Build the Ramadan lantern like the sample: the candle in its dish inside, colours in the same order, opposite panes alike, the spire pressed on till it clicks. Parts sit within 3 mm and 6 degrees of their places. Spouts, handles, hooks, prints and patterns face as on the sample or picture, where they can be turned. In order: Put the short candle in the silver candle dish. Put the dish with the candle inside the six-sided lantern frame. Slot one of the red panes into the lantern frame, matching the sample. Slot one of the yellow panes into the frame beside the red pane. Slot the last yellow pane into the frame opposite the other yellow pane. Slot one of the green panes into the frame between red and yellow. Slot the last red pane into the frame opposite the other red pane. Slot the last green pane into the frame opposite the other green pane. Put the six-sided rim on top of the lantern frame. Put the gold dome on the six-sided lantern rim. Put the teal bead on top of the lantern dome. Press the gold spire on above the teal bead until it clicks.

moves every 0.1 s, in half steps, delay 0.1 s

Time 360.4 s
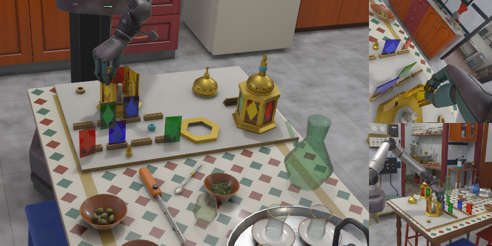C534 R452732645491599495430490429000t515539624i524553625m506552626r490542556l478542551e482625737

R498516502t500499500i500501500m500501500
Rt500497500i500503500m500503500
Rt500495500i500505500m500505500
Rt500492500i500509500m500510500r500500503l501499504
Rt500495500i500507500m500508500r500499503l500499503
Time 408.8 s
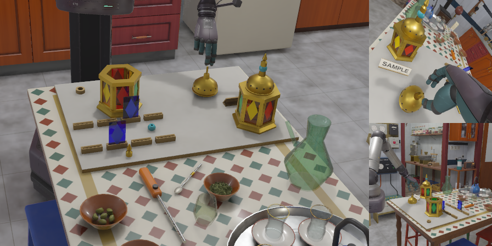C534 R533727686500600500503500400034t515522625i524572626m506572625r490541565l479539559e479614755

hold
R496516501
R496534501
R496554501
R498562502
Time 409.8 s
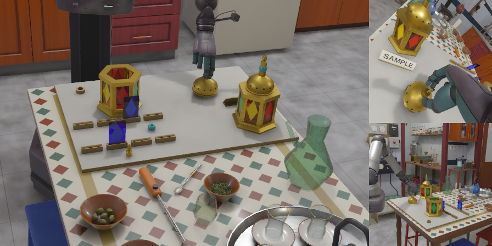C534 R533741686500600500503500400025t515527625i524567626m506568625r490541565l479539559e487623756

Rt500505500i500493500m500495500
R498500502t500505500i500493500m500495500
Rt500500499i500492499m500495500
Ri499498499m500495500
Rt501507498i499495498m500498499
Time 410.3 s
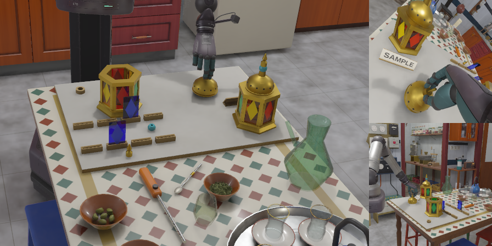C534 R533742686500600500503500400014t515531625i525559627m506561626r490541565l479539559e487624756

Rt502517496i498494498m500497498r500500498l500500498
R498498502t503523494i498490497m499495497r500500497
R498490500t502522493i498489496m499493496l501500497
R498482500m499492496r500500497
R498468500i497488495r500500497l501501498
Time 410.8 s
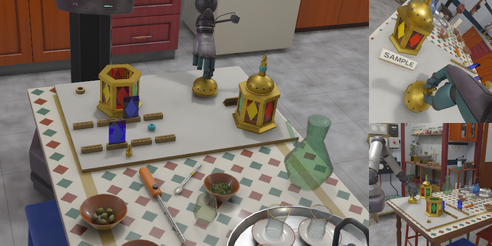C534 R533742687500600500503500400012t515533625i524559626m506561625r490541563l479539557e487624756

R498458502m500491496l500500498e475472491
R498456502i497489496r500501497l500500498e475472493
R498460502
R498472502t503519493r500501497l500501498
hold
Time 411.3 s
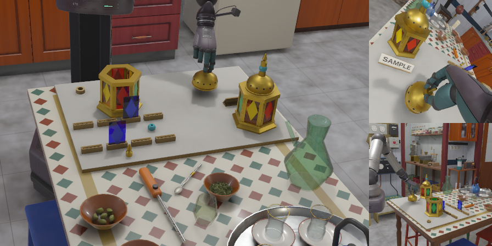C534 R532735686500600500503500400011t514533624i524557626m505561625r490541559l479540554e483619755

hold
Rr500501498l500501498
hold
hold
R488480498500504500500
R477462491500508500500
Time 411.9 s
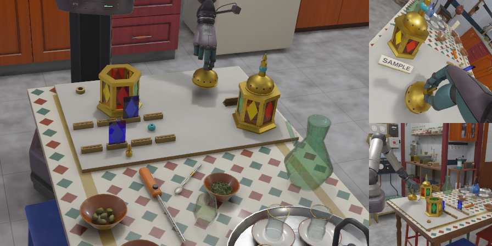C534 R532733686500600500503500400011t514534624i524557626m505561625r490542556l478541551e482618755

R457438483498516500500
R438422475498520500500
R421414467498524500500
R410414461498526500500
R399420457498528502500
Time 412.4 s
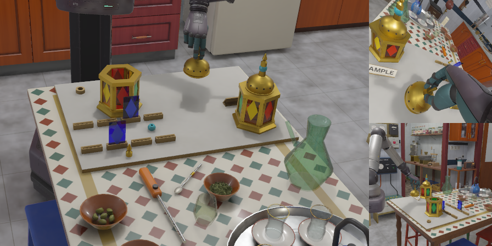C534 R522720681500600499491499400011t514534624i524557626m505561625r490542556l478541551e474610755

R395428456498528502500
R389438453498528502500
R386446450498528500500
R382456449498528500500
R378464448498528500500
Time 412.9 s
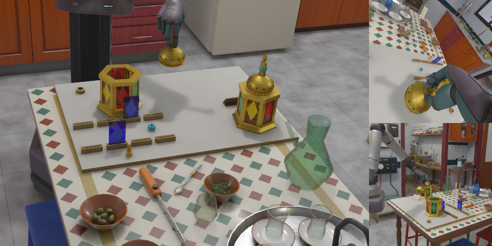C534 R499706671500600497471497404011t514534624i524557626m505561625r490542556l478541551e462602755

R378476448498528502500
R378484448498528502500
R380496449498528502500
R383506451498526500500
R400516459498522500500
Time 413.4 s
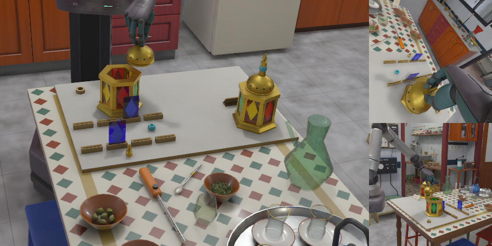C534 R474703659499600496452496412011t514534624i524557626m505561625r490542556l478541551e456599752

R425522468498518500500
R455524482498512502500
R477524493
R490516498
R496508501500502500500
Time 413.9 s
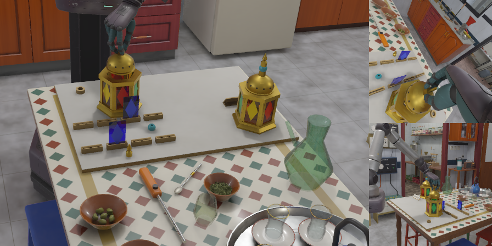C534 R462708654498600495443495418011t514534624i524557626m505561625r490542556l478541551e457601747

hold
hold
Rt504518494i497488495m500490495r500501500
hold
R499500504
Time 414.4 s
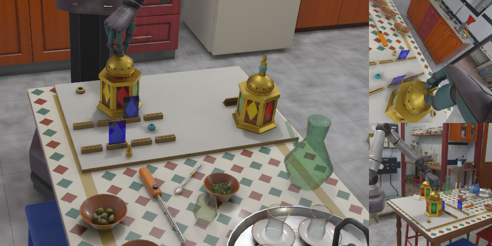C534 R462709654498600496442495418011t515533624i524557626m505561625r490543556l478541551e458602746

R499504504498498500500
R499508504
R497510504
R498512502
R498512502
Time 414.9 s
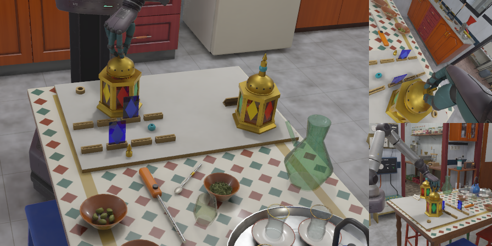C534 R462711654498600495443495418011t515533624i524557626m505560625r490543556l478541551e459602746

R498510502
Rt502519494
hold
hold
R500500502t501514495i498491497m500493497
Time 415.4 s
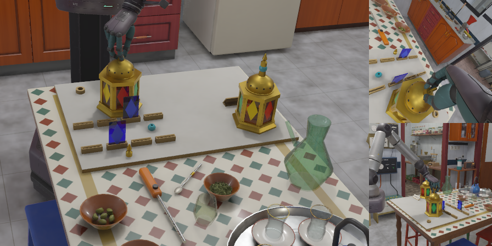C534 R462712654498600495443495418011t515533625i524557626m505560625r490543556l478541551e460603745

Rt500505499i499497499m500498499
Rt500499500i500501500m500501500
Rt500497500i500503500m500503500
Rt501495500i500505500m500505500
Rt501492500i500511500m500509500r500498504l500499504
Rt500495499i499509499m501506500l500499503
Rt500498499i499505499m501501500r500498507l501498505
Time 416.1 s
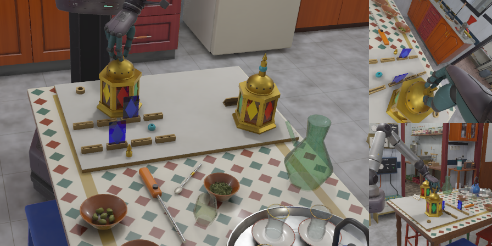C534 R462713654498600495443495418023t515528625i525563626m505567625r490543557l478541551e461604745

Rr500500504l500500503
Ri500499500r500500504l500500503
Rl500500503
Rr500500502l501500502
Rr500500502
Rl501500501
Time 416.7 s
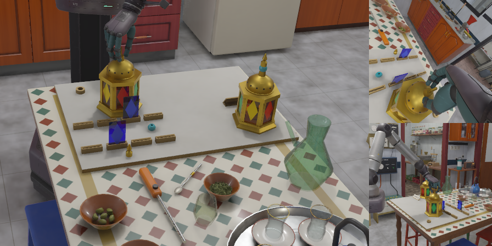C534 R462713654498600495443495418027t515526624i524568625m506568625r490541565l479540558e460604745

Rr500499501
R498488502l500499501
R497470504
R498450502t500496500i500505500m500505500
R497436504
R500440500
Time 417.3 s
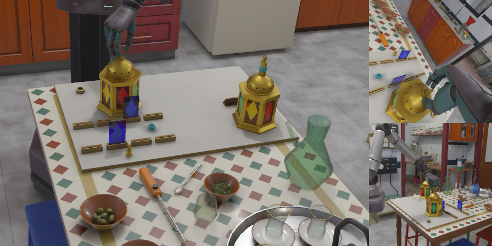C534 R462708654498600495443495418031t515524624i524570625m506570625r490540566l479539560e458602747

R503456496500498500500
R511478486
R523496470500498500500
R538518455502496500500
R554540436502494500500
